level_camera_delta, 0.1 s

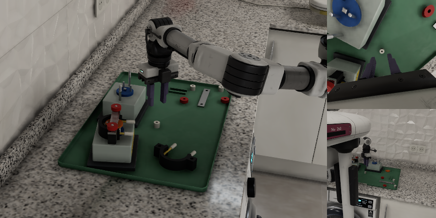R 19 767 1444, 0 100 0, 85 0 53, 33. Base. Camera 1762, 2 48 88, 100 -5 0

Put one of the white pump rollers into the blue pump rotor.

R503535498500501499500 B500500500
